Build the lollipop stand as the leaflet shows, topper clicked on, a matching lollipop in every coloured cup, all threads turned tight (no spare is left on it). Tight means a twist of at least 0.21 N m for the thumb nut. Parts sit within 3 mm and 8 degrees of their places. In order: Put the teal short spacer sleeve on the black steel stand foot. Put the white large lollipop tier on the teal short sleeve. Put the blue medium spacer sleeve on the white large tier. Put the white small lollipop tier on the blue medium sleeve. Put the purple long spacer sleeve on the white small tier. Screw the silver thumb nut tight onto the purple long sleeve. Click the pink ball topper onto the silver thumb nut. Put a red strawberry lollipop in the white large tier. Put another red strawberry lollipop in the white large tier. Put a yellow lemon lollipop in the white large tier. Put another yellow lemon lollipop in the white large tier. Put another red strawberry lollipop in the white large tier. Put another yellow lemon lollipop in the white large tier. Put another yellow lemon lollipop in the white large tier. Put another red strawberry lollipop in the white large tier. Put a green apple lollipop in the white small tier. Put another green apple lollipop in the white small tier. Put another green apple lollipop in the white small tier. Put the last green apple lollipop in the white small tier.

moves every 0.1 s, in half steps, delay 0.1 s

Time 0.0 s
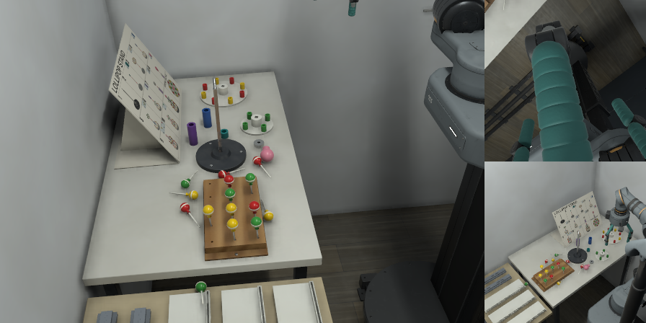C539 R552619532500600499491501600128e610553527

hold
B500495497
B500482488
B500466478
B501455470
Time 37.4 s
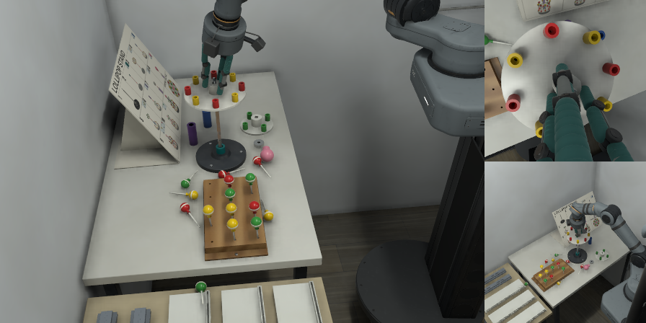C539 R472670529479595523447469579035e540581528

R498606497511498502500
R498614497511498502500
R498616497
R498614497
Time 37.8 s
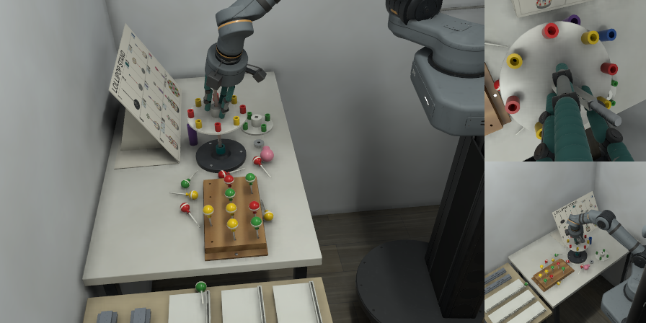C539 R472690530479593530447463577036e535592524

R498598497
R498578497
R499548496
R499526496
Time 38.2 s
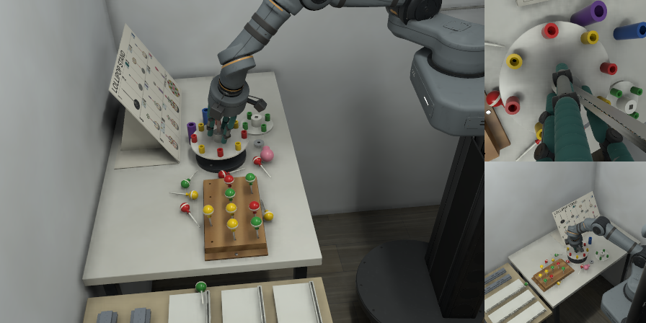C539 R472710530478593531448462576036e531605522

R499512496
hold
hold
R498504497502498499511
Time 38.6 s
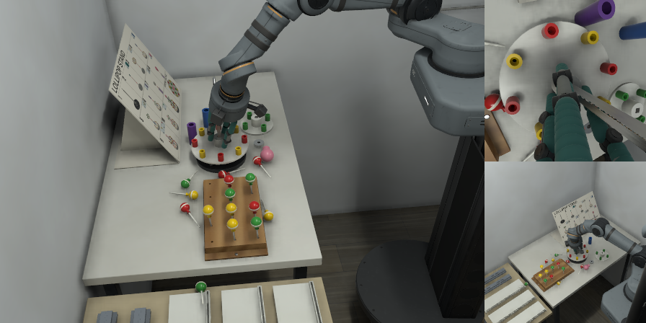C539 R472712530478593531448462576036e530607522

R498500497
hold
R500498500501500502500
hold
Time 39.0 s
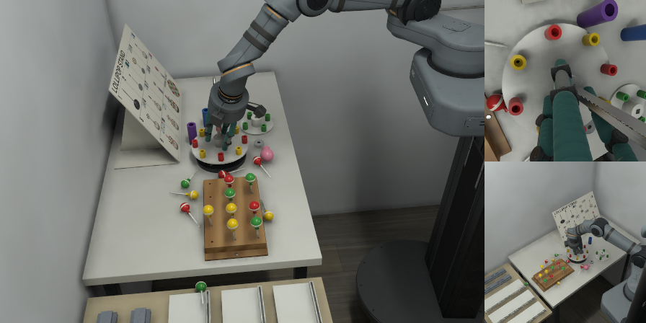C539 R471713529478592531447462575047e530607521

hold
hold
R500500500
hold
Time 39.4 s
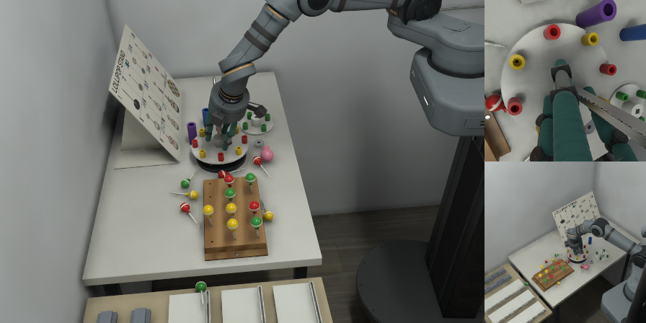C539 R471712529478592532447461575047e530607521

hold
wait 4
R503492498
R507482493
R514466482499500498500
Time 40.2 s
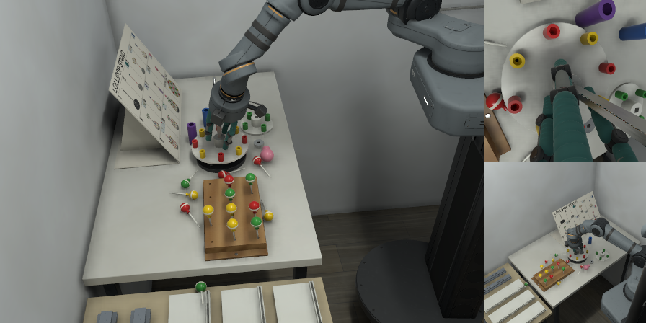C539 R472711529478592532447461575047e531606521

R524454471498498497500e525468494
R537450466498494497500e534460493
R546452472497494495500e534448496
R546454492495494493500e531450510
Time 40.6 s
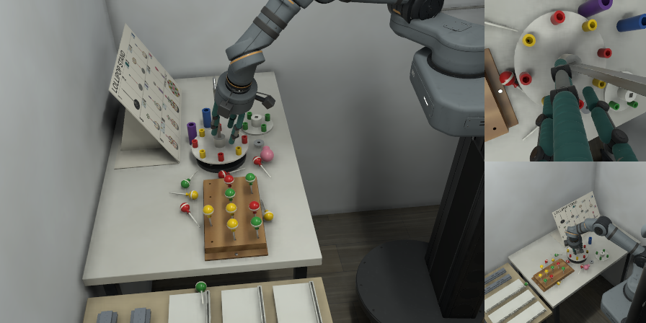C539 R478702523478593530444463574047e536599520

R540456515495494493497e533452526
R531456547497496495500
R523460570498496494500
R509472585497494492500
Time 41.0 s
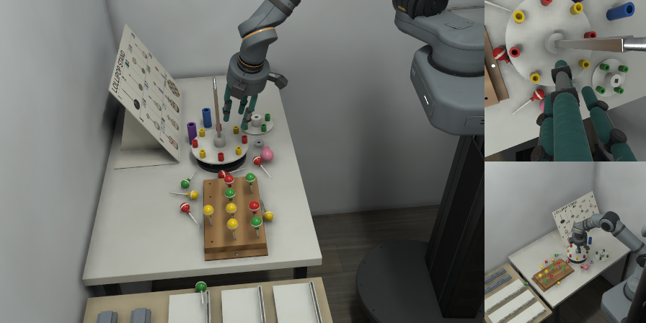C539 R486692528480594526440467573044e544588525

R494484588494490492500
R477500588493488490500
R464512584490486490500
R450526578489482488500
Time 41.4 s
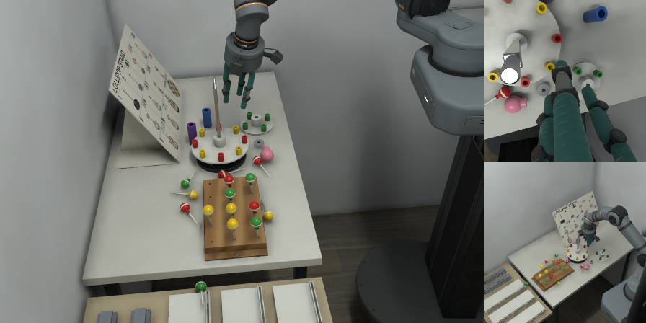C539 R484690547484597520433474569044e544584538

R437534574490480490500
R431540569491482491500
R430538564491486494500e441582542
R438532551492488496500e449584532
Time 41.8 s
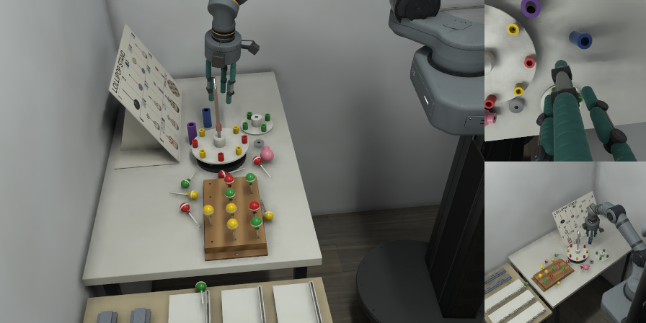C539 R470697562490599510423486562044e531594549

R449526542496490498500
R463518527
R477510516501498502500
R490504507
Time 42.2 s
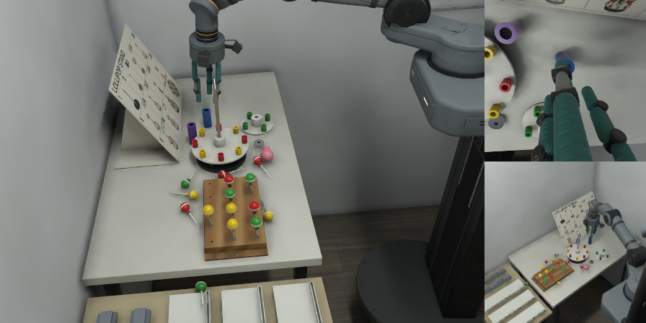C539 R460702569492599506419490558044e522610554

hold
R498500501
hold
hold
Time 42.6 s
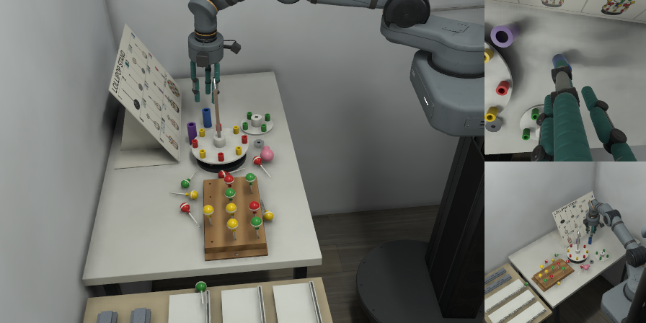C539 R460702570491599506419489557044e521612554

R500510500
R498520501
R496536501
R493548500
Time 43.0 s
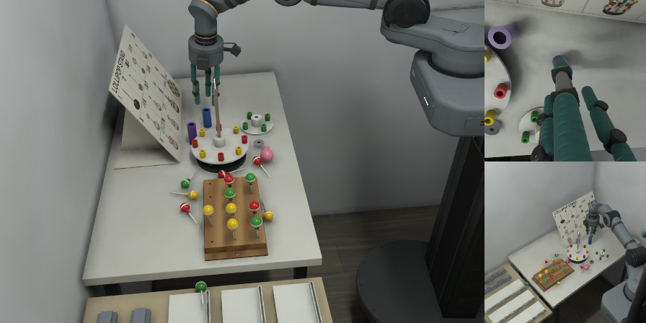C539 R459705570491599507419489557044e521613554

R494552502
R494542502
R497528502
R498516501
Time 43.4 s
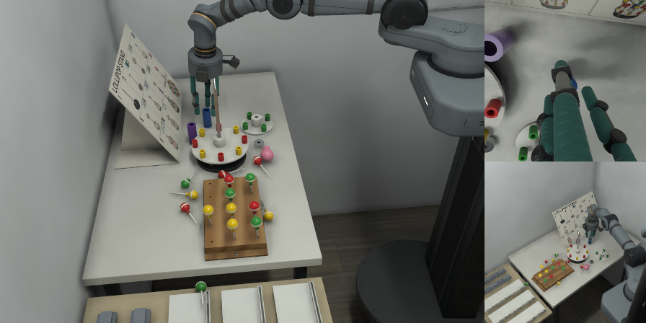C539 R458715570492599506419489557044e519621554

hold
hold
hold
R500500500500500500473
hold
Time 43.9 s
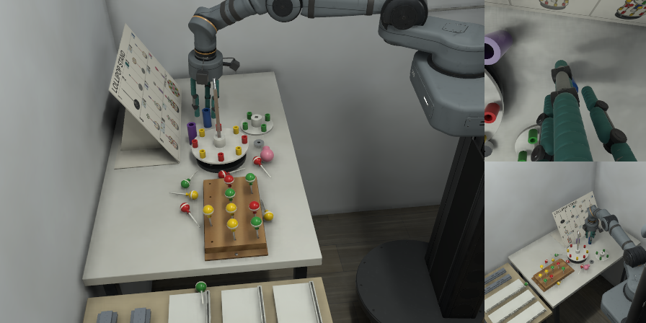C539 R458716571491599507419489557044e519623553

hold
hold
hold
hold
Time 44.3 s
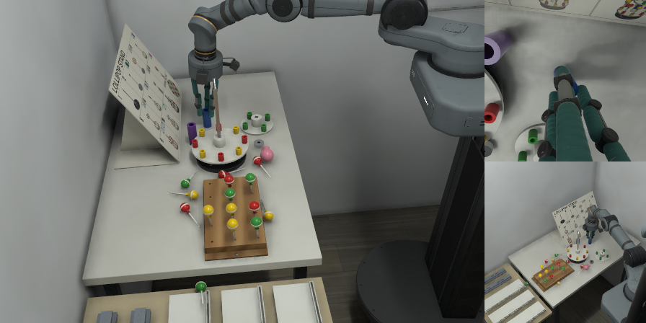C539 R458716571491599506419489557026e519623553

hold
hold
hold
hold
R500494500
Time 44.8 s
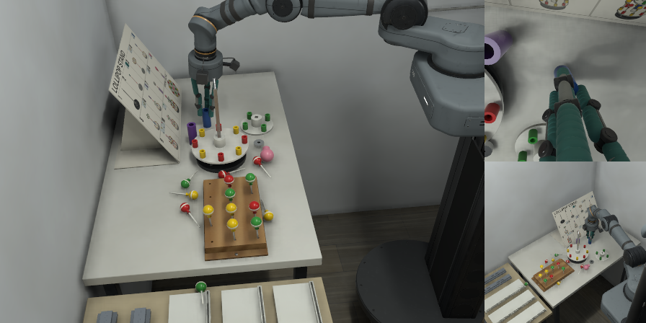C539 R458716571491599506419489557025e519623553

R500484500500498500500
R499466496499496498500
R501448492499492498500
R500426483499482498500
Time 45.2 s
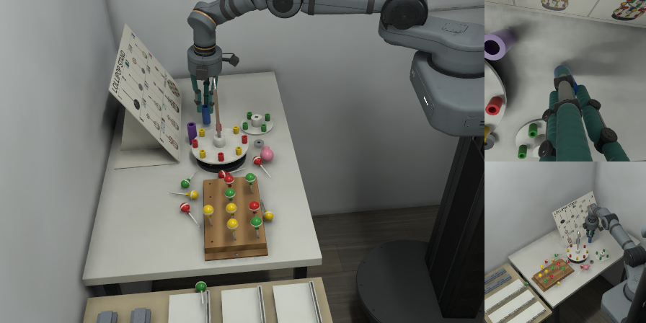C539 R458711570491599506418490556025e519621553

R503412473499474498500
R506404467499470498500
R508402463500468497500
R508404460500468497500
